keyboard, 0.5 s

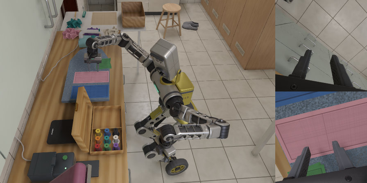R -275 1000 1220, -6 100 -1, -100 -6 -8, 46. L 157 1064 606, 0 100 0, 53 0 -85, 40. Base. Camera 1128, 2 70 71, 100 -3 0

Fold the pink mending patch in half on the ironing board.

R> a17 f31 s11 i1 l3
